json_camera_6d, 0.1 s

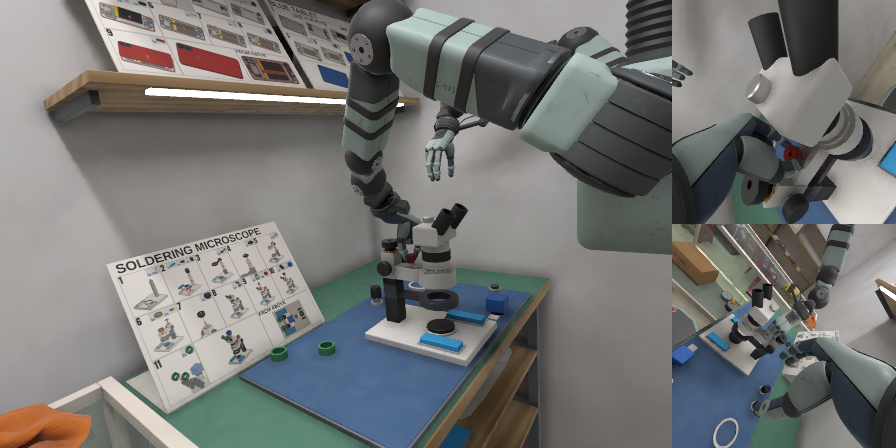R 275 -127 969, 11 98 17, -71 20 -67, 65, tips 12 1 104, 20 78 106, 6 78 105, -8 34 55. L 163 67 825, 10 98 17, -76 19 -62, 9, tips 14 -24 104, 13 -55 105, 5 -38 58, -9 -35 52. Base. Camera 420, -11 -98 -18
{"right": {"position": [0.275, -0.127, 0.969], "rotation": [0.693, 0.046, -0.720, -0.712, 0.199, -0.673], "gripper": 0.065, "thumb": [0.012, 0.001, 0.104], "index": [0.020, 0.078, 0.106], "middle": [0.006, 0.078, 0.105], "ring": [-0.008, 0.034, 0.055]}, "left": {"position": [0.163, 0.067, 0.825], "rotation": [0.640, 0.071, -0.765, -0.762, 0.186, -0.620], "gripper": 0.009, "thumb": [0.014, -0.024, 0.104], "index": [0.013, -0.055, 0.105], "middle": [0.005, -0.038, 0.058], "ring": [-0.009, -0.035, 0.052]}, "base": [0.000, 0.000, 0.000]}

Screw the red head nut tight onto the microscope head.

{"right": {"position": [0.276, -0.127, 0.969], "rotation": [0.693, 0.046, -0.720, -0.712, 0.199, -0.673], "gripper": 0.064, "thumb": [0.012, 0.001, 0.104], "index": [0.020, 0.078, 0.106], "middle": [0.006, 0.079, 0.105], "ring": [-0.008, 0.034, 0.055]}, "left": {"position": [0.163, 0.066, 0.825], "rotation": [0.640, 0.072, -0.765, -0.762, 0.186, -0.620], "gripper": 0.000, "thumb": [0.011, -0.036, 0.101], "index": [0.015, -0.043, 0.102], "middle": [0.005, -0.038, 0.057], "ring": [-0.009, -0.035, 0.052]}, "base": [0.000, 0.000, 0.000]}
